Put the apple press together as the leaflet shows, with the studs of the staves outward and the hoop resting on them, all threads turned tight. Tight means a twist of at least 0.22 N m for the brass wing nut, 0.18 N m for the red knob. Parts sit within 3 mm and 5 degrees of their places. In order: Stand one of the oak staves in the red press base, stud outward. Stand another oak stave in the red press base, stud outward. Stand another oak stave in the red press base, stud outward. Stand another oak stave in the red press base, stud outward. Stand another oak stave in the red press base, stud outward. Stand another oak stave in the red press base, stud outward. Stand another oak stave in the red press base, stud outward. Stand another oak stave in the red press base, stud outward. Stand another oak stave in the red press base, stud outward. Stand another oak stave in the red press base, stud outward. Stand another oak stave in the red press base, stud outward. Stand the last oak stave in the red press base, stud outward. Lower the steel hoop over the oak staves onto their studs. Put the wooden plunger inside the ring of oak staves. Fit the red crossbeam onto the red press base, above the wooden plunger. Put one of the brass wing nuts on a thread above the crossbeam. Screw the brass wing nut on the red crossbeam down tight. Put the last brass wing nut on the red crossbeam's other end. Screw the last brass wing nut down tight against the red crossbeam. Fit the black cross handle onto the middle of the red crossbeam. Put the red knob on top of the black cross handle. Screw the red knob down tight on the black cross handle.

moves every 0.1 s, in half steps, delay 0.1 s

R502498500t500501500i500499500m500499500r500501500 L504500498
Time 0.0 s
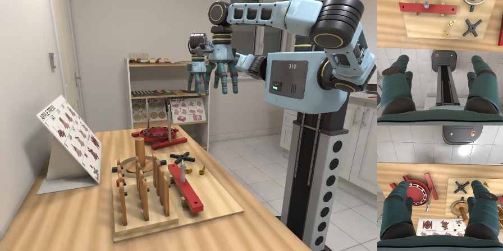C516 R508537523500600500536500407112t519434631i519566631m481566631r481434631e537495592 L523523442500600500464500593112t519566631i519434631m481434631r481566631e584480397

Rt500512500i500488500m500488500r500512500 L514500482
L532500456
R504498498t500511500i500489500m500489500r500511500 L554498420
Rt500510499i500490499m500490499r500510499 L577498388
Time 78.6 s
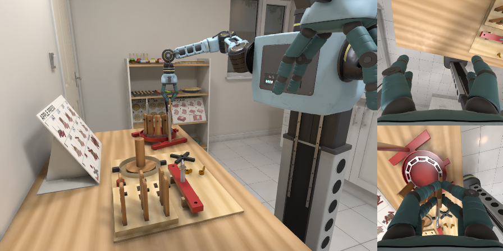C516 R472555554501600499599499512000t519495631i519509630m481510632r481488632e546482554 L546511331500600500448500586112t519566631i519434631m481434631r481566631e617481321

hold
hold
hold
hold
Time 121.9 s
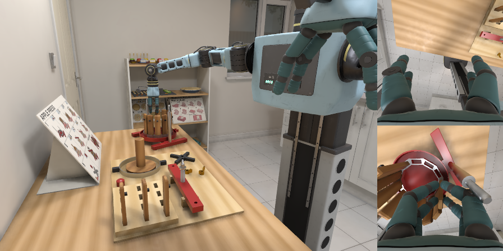C516 R449571564500600500488500599005t519489631i519510630m481514631r481488631e523499550 L546511331500600500448500586112t519566631i519434631m481434631r481566631e618481321

Rt500495500
Rr500498500
hold
hold
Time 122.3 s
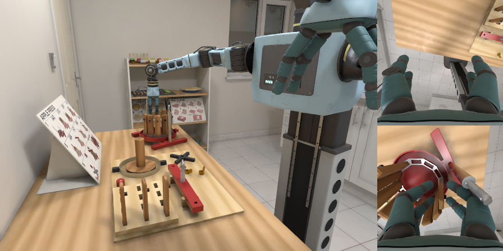C516 R449571564500600500488500599024t519480631i519520631m481520631r481480631e523499550 L546511331500600500448500586112t519566631i519434631m481434631r481566631e618481321

R502496500
hold
hold
R504482497
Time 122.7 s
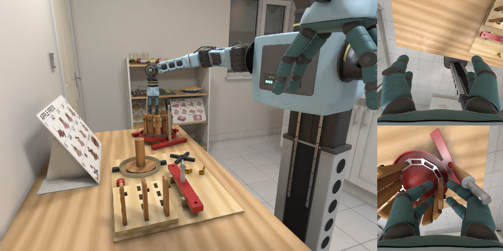C516 R449571564500600500488500599024t519480631i519520631m481520631r481480631e523499550 L546511331500600500448500586112t519566631i519434631m481434631r481566631e618481321

R505454495e509502507
R508428472500506498500e517502507
R515420429499514496500
R524426383499522494500
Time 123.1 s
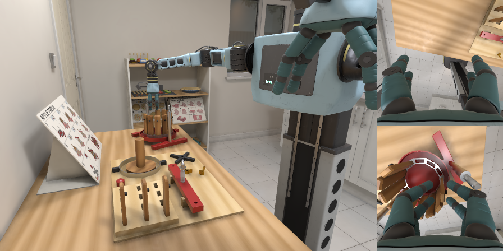C516 R449564562500600500490500599024t519480631i519520631m481520631r481480631e524499551 L546511331500600500448500586112t519566631i519434631m481434631r481566631e618481321

R529444350499528494500
R532460333499532492500
R535472326499534492500
R535482322498536490500
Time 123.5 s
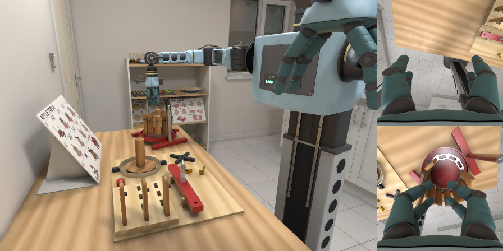C516 R453555539503600500504500600024t519480631i519520631m481520631r481480631e527498552 L546511331500600500448500586112t519566631i519434631m481434631r481566631e617481321

R537488322496538490500
R536492320496542488500
R536496320494544489500
R536498320494544489500
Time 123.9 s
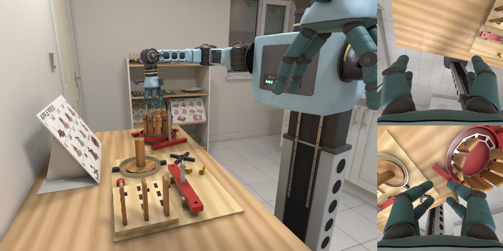C516 R458553512507600498525500597024t519480631i519520631m481520631r481480631e522498550 L546511331500600500448500586112t519566631i519434631m481434631r481566631e617481321

R537502322494546489500
R537502322494546491500
R537504322493546491500
R536506320493546491500e418510430 Le502500500
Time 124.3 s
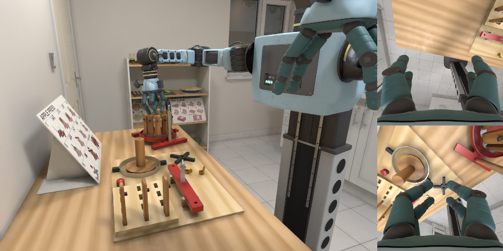C516 R463554484511599494548500588024t519480631i519520631m481520631r481480631e511500544 L546511331500600500448500586112t519566631i519434631m481434631r481566631e618481321

R538508320491546491500e419506422
R536508320491546491500
R537510322491546491500
R537512322491544491500
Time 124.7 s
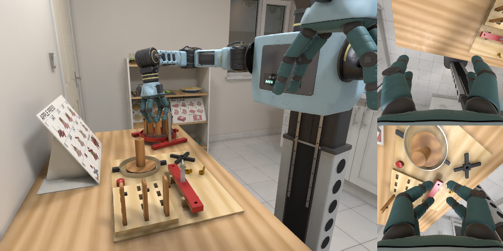C516 R468555456513598488568500573024t519480631i519520631m481520631r481480631e498501532 L546511331500600500448500586112t519566631i519434631m481434631r481566631e618481321

R539514322491544493500
R539516322491542495500
R539520322491540495500
R539522324489538496500e462516364
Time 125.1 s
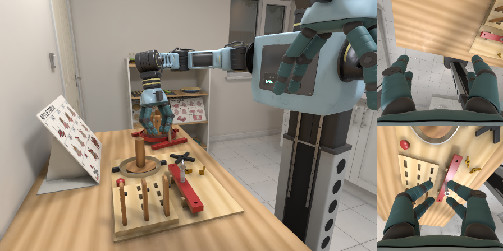C516 R473557428513597481583500556025t519480631i519520631m481520631r481480631e488503515 L546511331500600500448500586112t519566631i519434631m481434631r481566631e618481321

R537526324489536496500e474516360
R534534335489532498500e485516365
R531546353492526499500
R527548386494520499500
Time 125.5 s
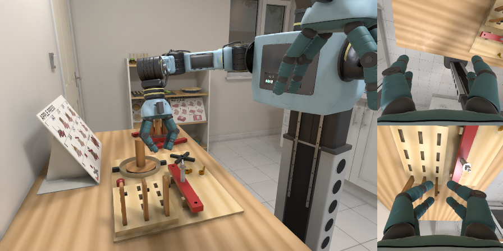C516 R478562401511596475592499539025t519480631i519520631m481520631r481480631e483506493 L546511331500600500448500586112t519566631i519434631m481434631r481566631e618481321

R519534430
hold
hold
hold
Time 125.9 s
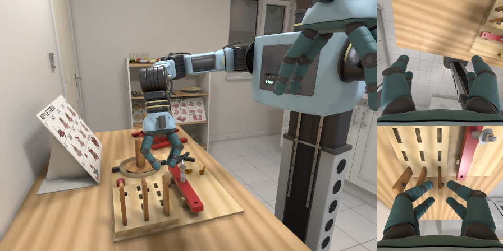C516 R480567390510596473594499533025t519480631i519520631m481520631r481480631e483509481 L546511331500600500448500586112t519566631i519434631m481434631r481566631e618481321

hold
R500500500
hold
hold
R500524502
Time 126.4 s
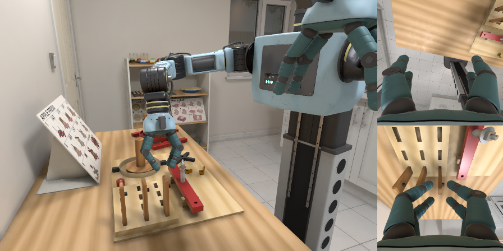C516 R480567389510596473594500533025t519480631i519520631m481520631r481480631e483509481 L546511331500600500448500586112t519566631i519434631m481434631r481566631e618481321

R501546504498500502500
R501558504
R501552504t500506500i500494500m500495500r500506500
R500534502
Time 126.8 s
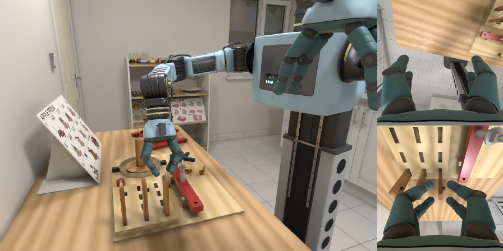C516 R480572389509596472594500533025t519480631i519520631m481520631r481480631e483511480 L546511331500600500448500586112t519566631i519434631m481434631r481566631e618481321

Rm500495500r500506500
R502506502t500506500i500494500m500495500r500506500
Rt500506500i500494500m500495500r500506500
Rt500506500i500494500m500495500r500506500
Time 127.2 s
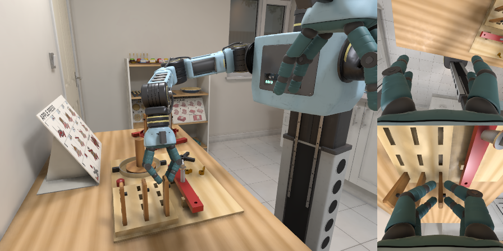C516 R480577389509596472594501533012t519486631i519514631m481515631r481486631e484513480 L546511331500600500448500586112t519566631i519434631m481434631r481566631e618481321

Rt500506500i500494500m500495500r500506500
Rt500506500i500494500m500499500r500501500
Rt500502499i500497499m500495498r500505498
Rt500506496i500489494m500486494r500514493
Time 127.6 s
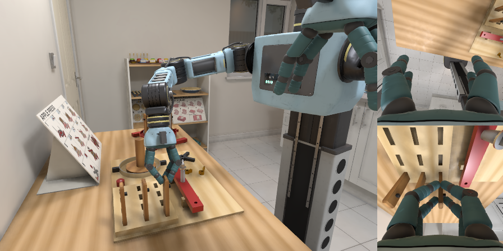C516 R480577389509596472594501533000t519494632i519508632m481513632r481490632e484513480 L546511331500600500448500586112t519566631i519434631m481434631r481566631e618481321

R500498502t500501498i500496497m500493497r500507497
R500494502
R501484504
R503460506
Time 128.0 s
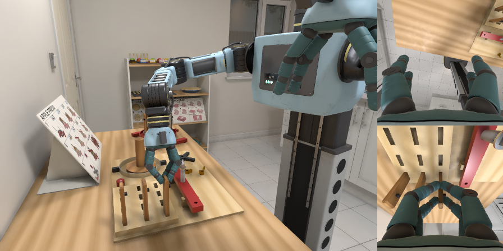C516 R480577389509596472594501533000t519493630i519507630m481512631r481490632e484513480 L546511331500600500448500586112t519566631i519434631m481434631r481566631e618481321

R503434516498496502500
R506418554493488509500
R507414598488478516500
R507418637485470523500
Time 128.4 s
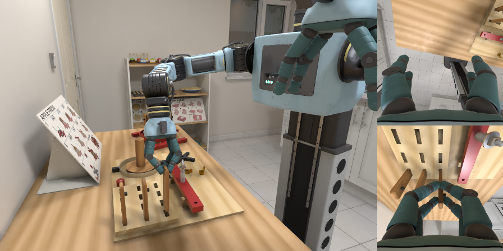C516 R480569391508595471594503535000t519493630i519507630m481512631r481490632e483510484 L546511331500600500448500586112t519566631i519434631m481434631r481566631e618481321

R505424657486464525500
R502432664488460526500
R498436666492456524500
R494442665497454521500
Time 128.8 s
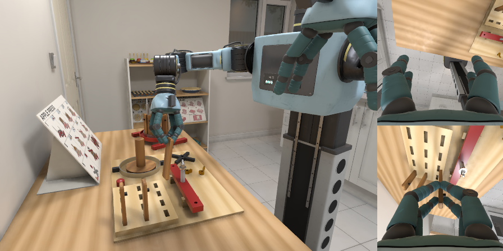C516 R481556413501593464585518549000t519493630i519507630m481512631r481490632e486505510 L546511331500600500448500586112t519566631i519434631m481434631r481566631e618481321

R490444666503452518500
R486446666507450517500
R482448669508448515500
R478452669512446512500
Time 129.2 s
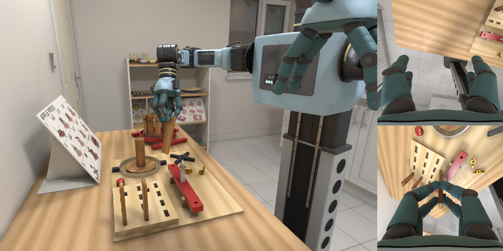C516 R479547439499593463568528568000t519493630i519507630m481512631r481490632e499501533 L546511331500600500448500586112t519566631i519434631m481434631r481566631e618481321

R474454668512446510500
R470458669514444510500
R466460667514444510500e570500544
R464464668516444510500
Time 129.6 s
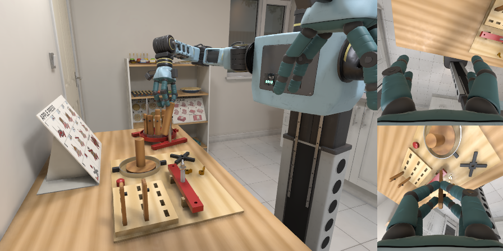C516 R475540465502595468544528586000t519493630i519507630m481512631r481490632e515499546 L546511331500600500448500586112t519566631i519434631m481434631r481566631e618481321

R460468668516444510500
R458472669518444509500
R454476669517446507500
R450482668517446507500
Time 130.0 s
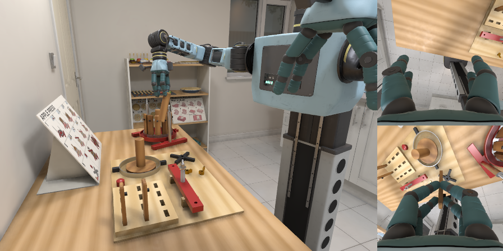C516 R468535491505597476514523596000t519493630i519507630m481512631r481490632e524499551 L546511331500600500448500586112t519566631i519434631m481434631r481566631e617481321

R447490666517446505500e496502501
R443500665519448503500
R439508662518450501500
R436522658520452499500
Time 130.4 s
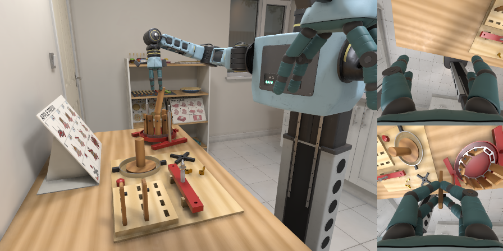C516 R459533517507599486485515598000t519493630i519507630m481512631r481490632e525499551 L546511331500600500448500586112t519566631i519434631m481434631r481566631e618481321

R433538654523452494500
R433560642525454490500
R436584630526456486500
R446610604525460482500
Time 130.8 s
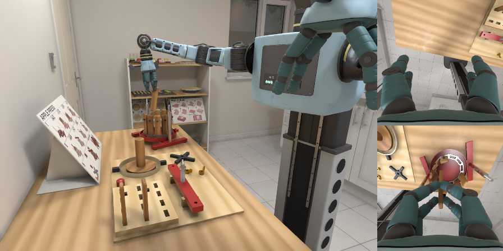C516 R449538542512599498461507592000t519493630i519507630m481512631r481490632e517498547 L546511331500600500448500586112t519566631i519434631m481434631r481566631e618481321

R458628578525464480500
R475622548522472484500
R488604526517480489500
R498566512
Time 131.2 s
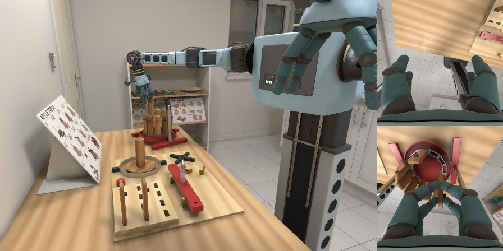C516 R441556556522597512444502583000t519493630i519507630m481512631r481490632e505501539 L546511331500600500448500586112t519566631i519434631m481434631r481566631e618481321

hold
R502512502
hold
hold
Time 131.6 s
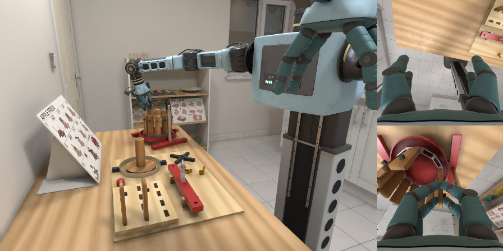C516 R440564558523596517440500580000t519493630i519507630m481512631r481490632e503504537 L546511331500600500448500586112t519566631i519434631m481434631r481566631e618481321

hold
hold
R504500499
R504504497499500496500
R504506497
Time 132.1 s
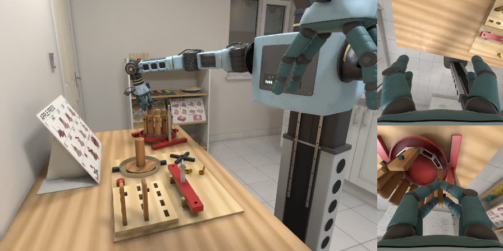C516 R440565558523596517440500580000t519493630i519507630m481512631r481490632e503504537 L546511331500600500448500586112t519566631i519434631m481434631r481566631e618481321

R502510498501500496500
R502510500
R502512500
R504512499
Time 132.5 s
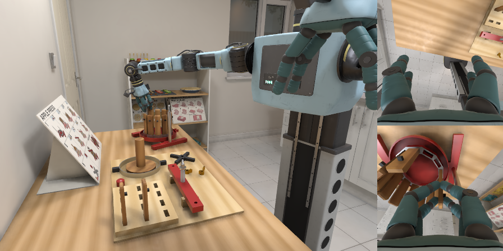C516 R440566557525595517440501580000t519493630i519507630m481512631r481490632e501504535 L546511331500600500448500586112t519566631i519434631m481434631r481566631e618481321

R504512499
R504512499
R502512500
R502512500
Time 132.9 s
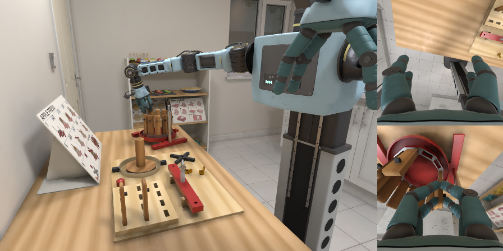C516 R440568557526595518440501580000t519493630i519507630m481512631r481490632e501505535 L546511331500600500448500586112t519566631i519434631m481434631r481566631e618481321

R502512500
R502512500
R504512499
R504510499
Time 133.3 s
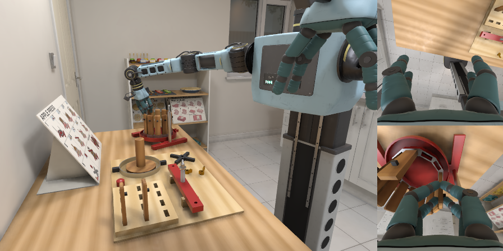C516 R440571557526595518440501580000t519493630i519507630m481512631r481490632e501506534 L546511331500600500448500586112t519566631i519434631m481434631r481566631e618481321

hold
hold
Rm500494498
hold
hold
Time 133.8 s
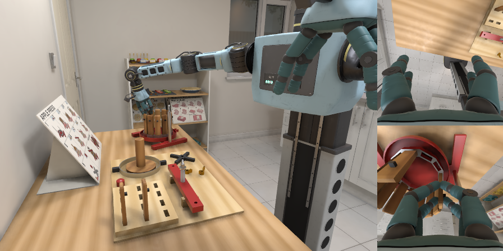C516 R440572557526595518440501580000t519493630i519507630m481512631r481490632e501506534 L546511331500600500448500586112t519566631i519434631m481434631r481566631e618481321

Rt500501499i500498499m500495498r500505497
Rt500496500i500504500m500500499r500500499
Rt500489501i500511501m500505500r500493500
Rt500487501i500513501m500508500r500490500
R502498498r500490500
Rr500494500
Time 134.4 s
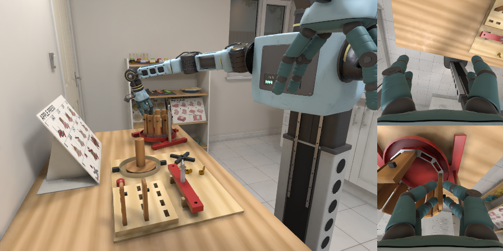C516 R440573557526595518440501580014t519484631i519514631m481516631r481485631e501506534 L546511331500600500448500586112t519566631i519434631m481434631r481566631e618481321

Rt500499500r500498500
hold
hold
hold
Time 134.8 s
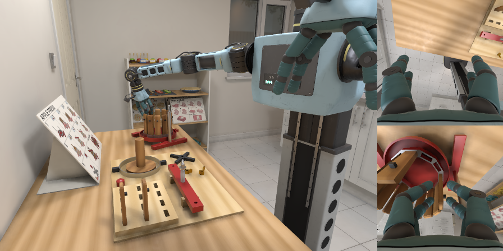C516 R440572557525595518440501580024t519480631i519520631m481520631r481480631e501506534 L546511331500600500448500586112t519566631i519434631m481434631r481566631e618481321

hold
R502496500
R504482499
R504452497500502500500
R508428474498508500500
R513418431498518502500
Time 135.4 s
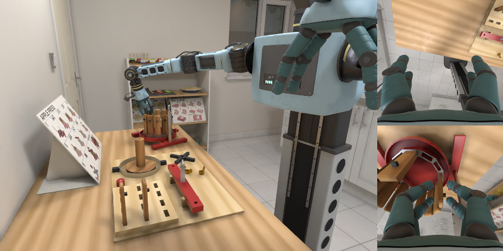C516 R440570557526595518440501580024t519480631i519520631m481520631r481480631e501506535 L546511331500600500448500586112t519566631i519434631m481434631r481566631e618481321

R522424385497530505500
R527440354497538505500
R531456335497544507500
R532470329497548507500
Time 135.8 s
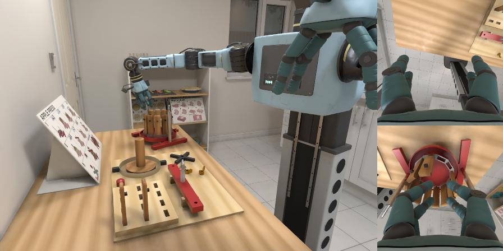C516 R442559543525596514451501587024t519480631i519520631m481520631r481480631e505502539 L546511331500600500448500586112t519566631i519434631m481434631r481566631e618481321

R533478325495552507500
R535484322495556507500
R535488322495558507500e483496484 Le500500500
R535490322495562509500
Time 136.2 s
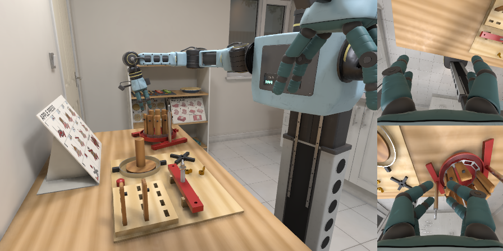C516 R446555516523597506475500597024t519480631i519520631m481520631r481480631e506501540 L546511331500600500448500586112t519566631i519434631m481434631r481566631e618481321

R533492323497562509500
R534496320497564509500
R534498320499564508500
R534500320500566510500
